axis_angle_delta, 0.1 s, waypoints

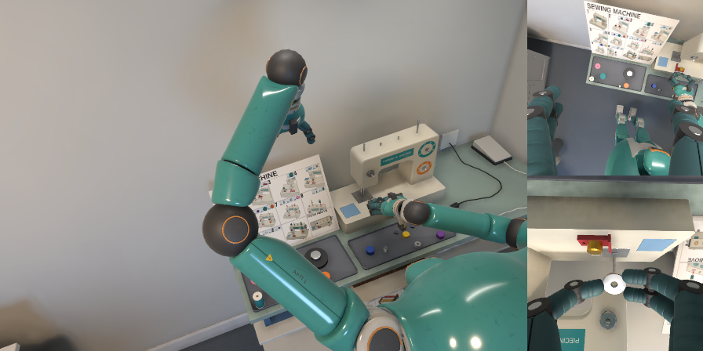R 560 -116 137, 83 0 -56, -4 100 -5, 20, tips 0 -21 129, 12 15 130, -12 16 131. L 423 230 601, 27 6 -96, 14 -99 -2, 126, tips 0 75 145, 12 -74 147, -12 -74 147. Base. Camera -246 401 1136, 75 -13 -65, -30 -94 -17

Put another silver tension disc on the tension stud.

right position: 2.9 -1.0 6.8; rotation: 0.10 -0.99 -0.03 32.1; gripper: 0.5; thumb: 0.0 0.3 -0.1; index: 0.0 -0.2 -0.1; middle: 0.0 -0.3 -0.1
left position: 0.0 0.1 -0.1; rotation: -0.44 0.88 0.17 0.3
base: 0.0 0.0 0.0
